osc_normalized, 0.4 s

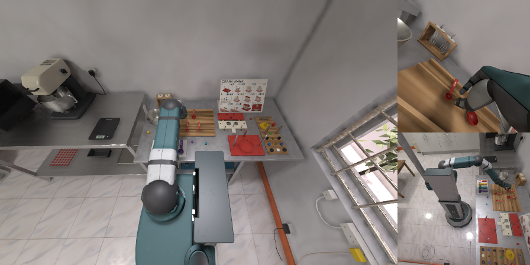R 75 -738 76, 0 -26 -97, 0 -97 26, 4, tips 16 33 125, 15 61 126, 7 43 74. Base. Head -90 53. Camera -61 98 922, 0 -60 -80, -100 0 0

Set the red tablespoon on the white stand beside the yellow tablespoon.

[0.000, 0.000, 0.000, 0.000, 0.000, 0.000, 0.91, 0.000, 0.000, 0.000, 0.000, 0.000, 0.000, 0.000, 0.000, 0.000, -0.534, 0.001, -0.008, 0.000, 0.000]
